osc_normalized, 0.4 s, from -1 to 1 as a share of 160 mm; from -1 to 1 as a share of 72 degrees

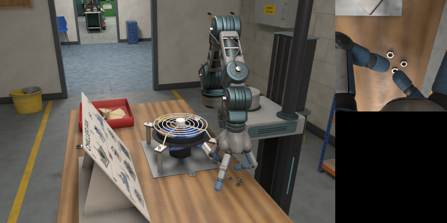R 311 400 31, 0 0 -100, -71 70 0, 14, tips 0 -16 127, 124 0 138, 0 17 128, -124 0 138. Base. Camera 723 1159 597, -23 -90 -38, -97 25 -1

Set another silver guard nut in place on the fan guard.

[0.006, -0.002, -0.244, 0.000, 0.000, 0.042, 0.83, 0.000, 0.000, 0.000, 0.000, 0.000, 0.000, 0.000, 0.000, 0.000, 0.000, 0.000, 0.000, 0.000, 0.000, 0.000]
